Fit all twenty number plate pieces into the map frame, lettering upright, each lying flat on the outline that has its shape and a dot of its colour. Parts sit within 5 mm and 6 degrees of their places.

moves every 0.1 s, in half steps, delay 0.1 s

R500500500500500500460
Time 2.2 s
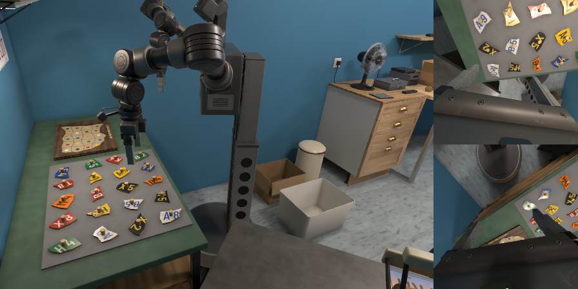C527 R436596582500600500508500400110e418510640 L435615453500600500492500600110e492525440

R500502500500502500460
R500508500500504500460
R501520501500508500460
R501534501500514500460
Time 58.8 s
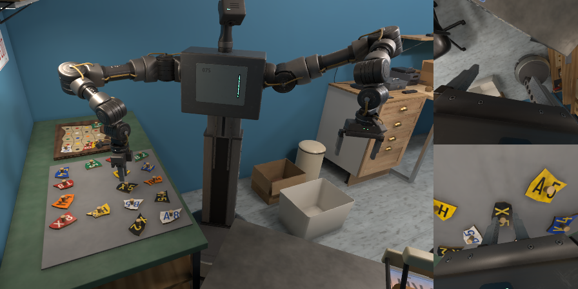C527 R412665486499600500494500600030e365571514 L626615465500600500401500515110e652526518

R507504496
hold
hold
R500512500
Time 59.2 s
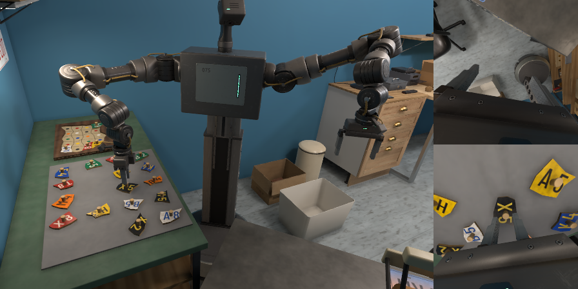C527 R413666485500600500494500600030e366572513 L626615465500600500401500515110e652526518

R500526500
R500534500
R499532499500500500480
R500522500
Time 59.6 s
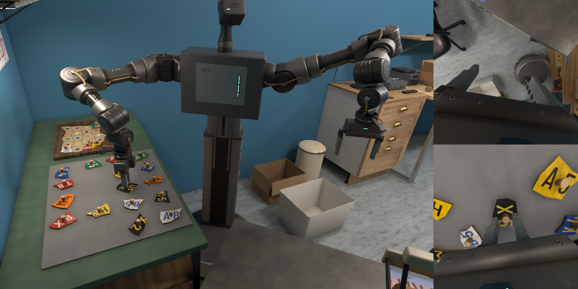C527 R413671485500600500494500600030e367576513 L626615465500600500401500515110e652526518

hold
R500502500
hold
hold
R499500501500500500495
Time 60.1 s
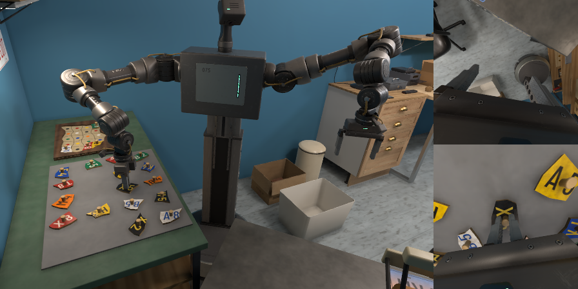C527 R413673485500600500494500600015e367576513 L626615465500600500401500515110e652526518

hold
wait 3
R500486500
R500472500
R497456503500498500500
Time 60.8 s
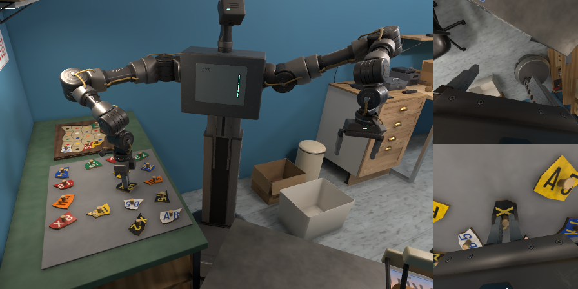C527 R413671485500600500494500600015e367576513 L626615465500600500401500515110e652526518

R490448507500494500500
R478452517500484500500e480464526
R465464527500474500500e474460538
R445478542501462499500e467466560
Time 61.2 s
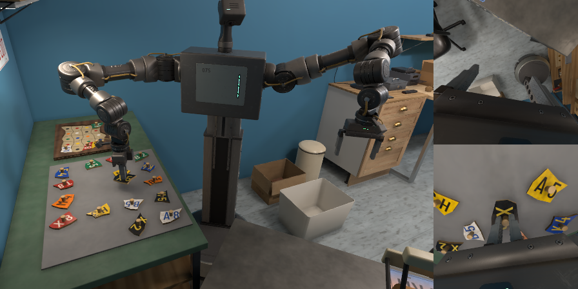C527 R410662487500600500486500599015e364570516 L626615465500600500401500515110e652526518

R428490553501452499500e454478584
R412498567500440500500
R405498575500434500500
R399500580500430500500
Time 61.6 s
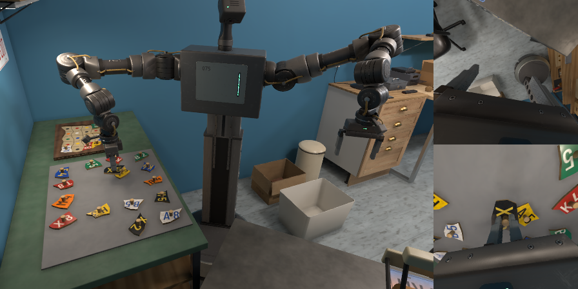C527 R395659499500600500452500588015e356565533 L626615465500600500401500515110e653525517

R396500583500426500500
R396500586499424501500
R399500586499426501500
R399500586501426501500e503520634
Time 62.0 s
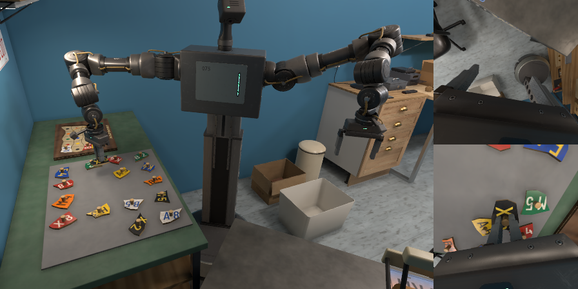C527 R375659516500600500416501554015e349567562 L626615465500600500401500515110e653525517

R401500587501424501500
R402500589500424500500
R403500590500426500500e521488599 Le499498499
R405500592500426500500e521470582
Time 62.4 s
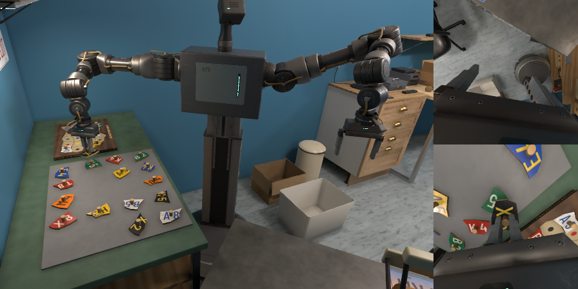C527 R355660534501600500400501505015e351571588 L626615465500600500401500515110e652525517

R408498589500428503500e519468566
R417500579500434503500
R429506570499442501500
R443514556500454500500
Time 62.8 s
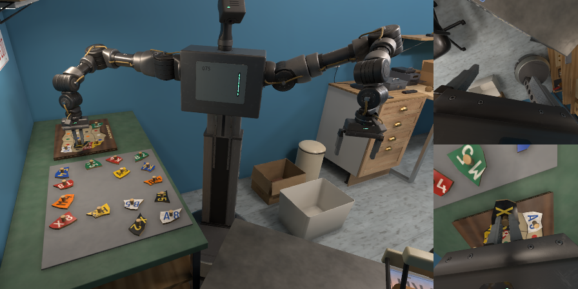C527 R337660551500600500409500459015e356566602 L626615466500600500401500515110e652525517

R458522543500466500500
R473528524501478501500
R486532514501488501500
R494528506
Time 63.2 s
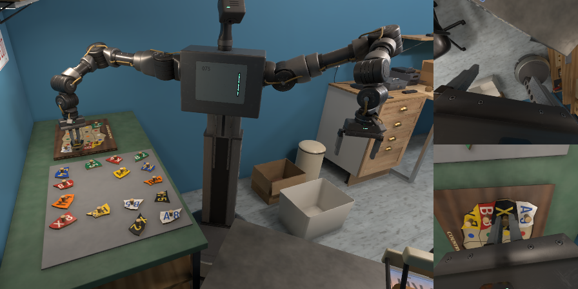C527 R330664559500600500420500440015e357565604 L626615466500600500401500515110e653525517

R499520501499498501500
R500510500
hold
hold
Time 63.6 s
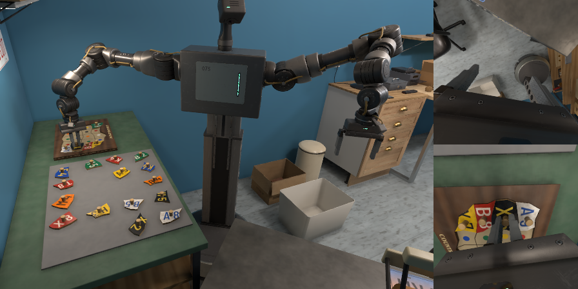C527 R329668559499600500421499439015e356565603 L626615465500600500401500515110e653525517

hold
R500502500
R500504500
R500508500
R500512500
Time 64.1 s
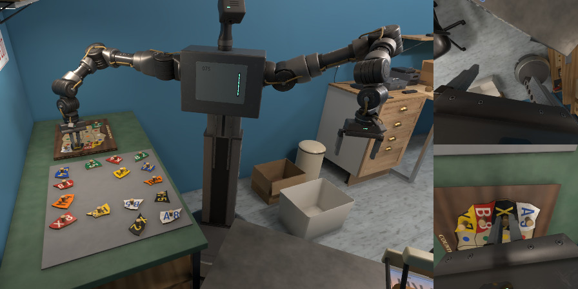C527 R329669559499600500421499439015e356565603 L626615465500600500401500515110e652525517

R501512499
R501508499500498500500
R501504499
hold
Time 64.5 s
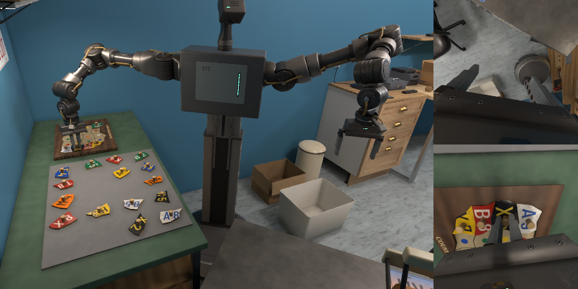C527 R329671559499600500421500438015e356566602 L626615465500600500401500515110e652525517

hold
R501500499500500500515
hold
hold
hold
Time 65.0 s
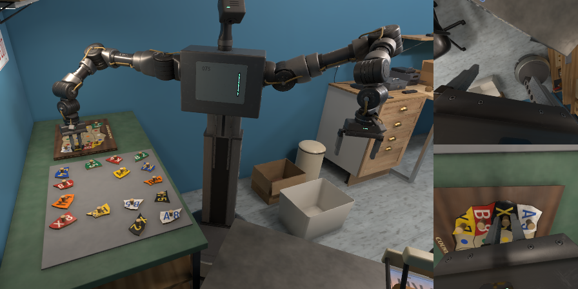C527 R329671559499600500421499438029e356566602 L626615465500600500401500515110e652525517

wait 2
R500492500
R500482500e504504513
R501472496
R507466490
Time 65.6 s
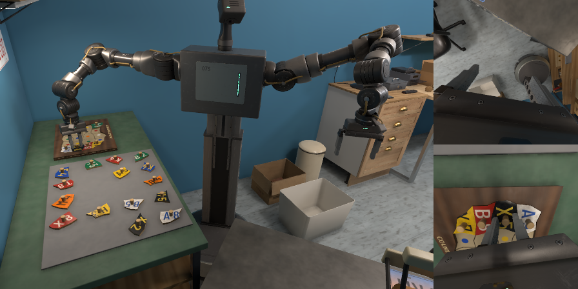C527 R329669559499600500421500438030e356566603 L626615465500600500401500515110e652525517

R517470474
R526478459
R539488437501500499500
R550494420
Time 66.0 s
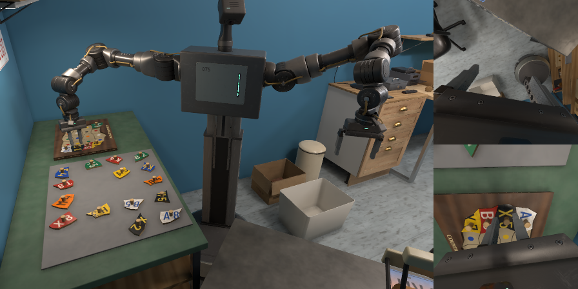C527 R332663554499600500421499438030e356565603 L626615466500600500401500515110e652525517

R561498403
R570500392
R574500382
R575500383
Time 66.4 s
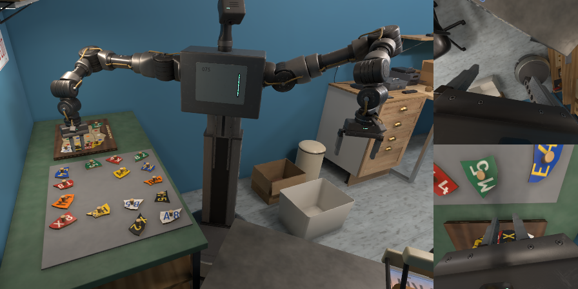C527 R344663536500600500421500438030e352567589 L626615466500600500401500515110e652525517

R577500382
R578500380
R576500379499500499500
R576500379e514510368
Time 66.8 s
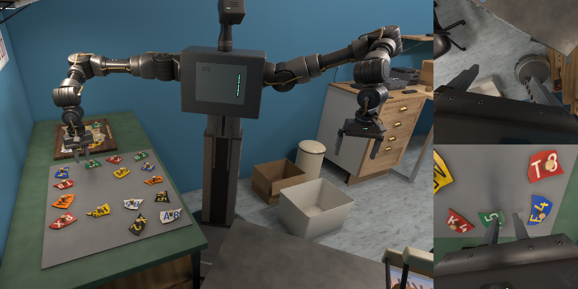C527 R359663512500600500421500438030e349571566 L626615465500600500401500515110e652525517

R576500379
R576498379
R578500383e544496369
R578500380e555488366
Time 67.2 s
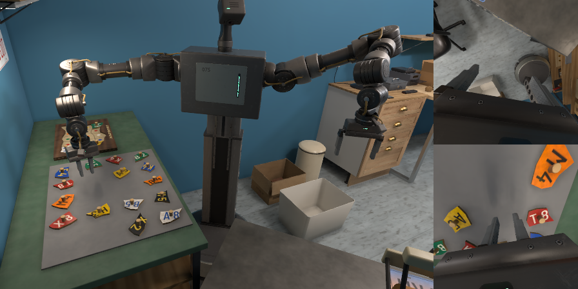C527 R374663487500600500421500439030e353573540 L626615465500600500401500515110e652525517

R574498382e564478375
R571500388
R564502397
R558508409
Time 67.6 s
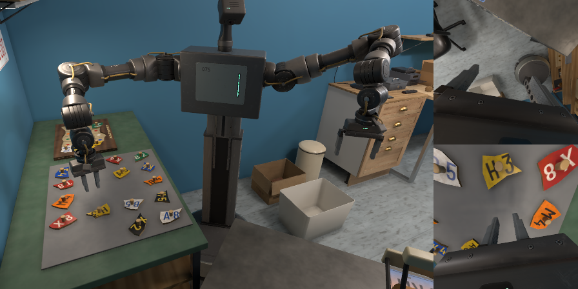C527 R389663463500600500421501439030e366570514 L626615465500600500401500515110e652525517

R546510430
R533512449
R521510467
R511506483
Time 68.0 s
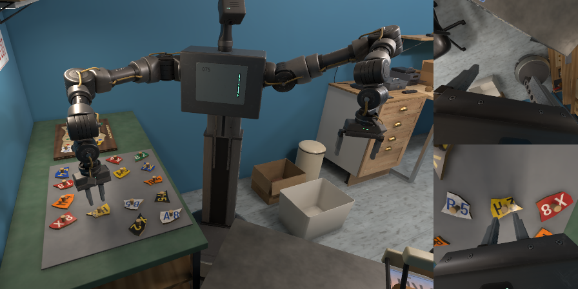C527 R398665448501600500421501439030e378572500 L626615465500600500401500515110e652525517

R504502493
hold
hold
hold
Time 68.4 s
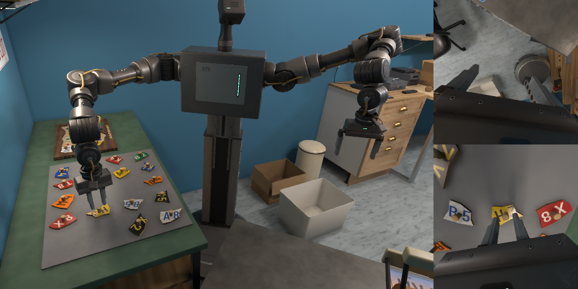C527 R400666445500600500421500438030e380573498 L626615465500600500401500515110e652525517

R499514501
R497526503
R497534506
R500530503500500500480
R500522500
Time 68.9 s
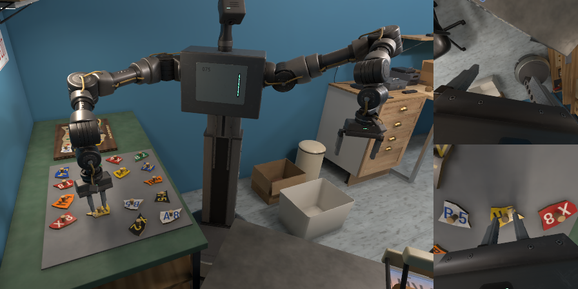C527 R400670446500600500421500439030e380576498 L626615465500600500401500515110e652525517

R500510500
hold
hold
hold
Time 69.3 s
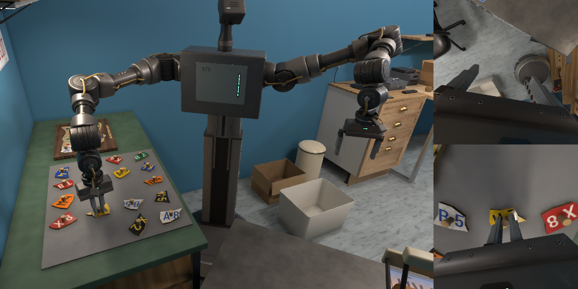C527 R400673446500600500421500439015e381577497 L626615465500600500401500515110e652525517

R500500500500500500495
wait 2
R500486500
R500472500
R497456503500502500500
R493450513500504500500e483458511
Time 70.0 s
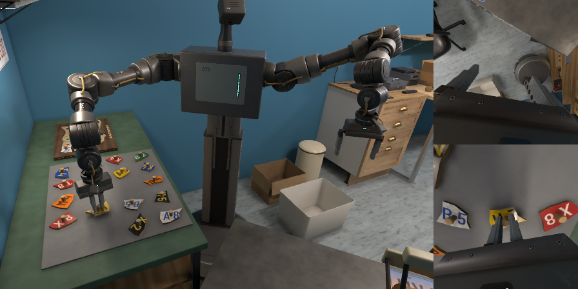C527 R400669446500600500421500439015e380576498 L626615465500600500401500515110e652525517

R485452524500510500500e475454520
R476464538500516500500e465464533
R465478558501524499500
R454490575501532499500
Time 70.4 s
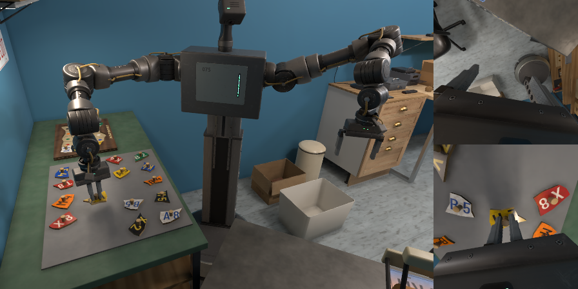C527 R396661452500600499416500445015e375568502 L626615465500600500401500515110e652525517

R442496591500538500500
R436500603500542500500
R435500610500544500500
R433500611501546499500
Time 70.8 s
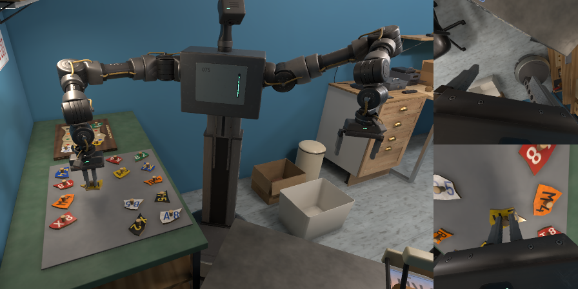C527 R383660473500600499404500474015e359568524 L626615465500600500401500515110e652525517

R432500612503548500500
R432500612503548500500
R432500612500548500500
R432498612500546500500
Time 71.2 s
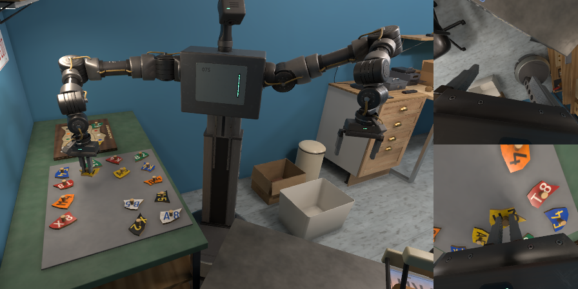C527 R371660493500600500400500503015e352569542 L626615465500600500401500515110e652525517

R432498612500546500500
R432500612500546500500
R432502612500548500500
R430500611501548501500
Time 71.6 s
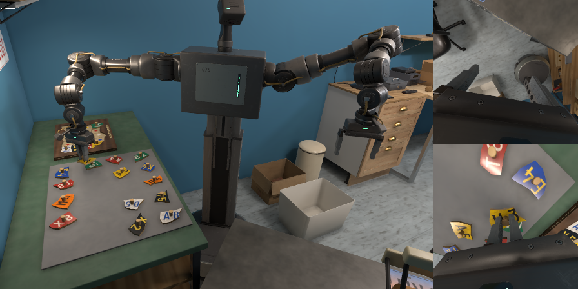C527 R358660516500600499406501535015e349570569 L626615465500600500401500515110e652525517

R430500611501548501500
R433500611500546500500
R433500614500546500500
R433500611500546500500
